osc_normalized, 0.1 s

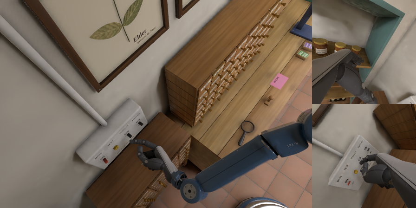R 955 278 445, 70 69 -19, 63 -72 -30, 0, tips 47 111 134, 58 142 175, 8 57 91, -14 53 83, -32 53 77. L 590 449 740, 79 9 -60, 12 -99 0, 136, tips 21 15 175, 30 -148 177, 6 -149 178, -18 -150 173, -40 -147 146. Camera 711 251 1255, 39 -26 -89, -73 -67 -13

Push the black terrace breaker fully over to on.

[-0.120, -0.002, 0.000, -0.020, 0.026, 0.001, 1.00, 0.000, 0.000, 0.000, -0.046, 0.032, -0.008, 0.000, 0.000, 0.000, 0.000, 0.000, 0.000, 0.000, 0.000, 0.000, -0.001, -0.001, 0.000, 0.000, 0.000, 0.000, -1.00, 0.000, 0.000, 0.000, 0.000, 0.000, 0.000, 0.000, 0.000, 0.000, 0.000, 0.000, 0.000, 0.000, 0.000, 0.000]
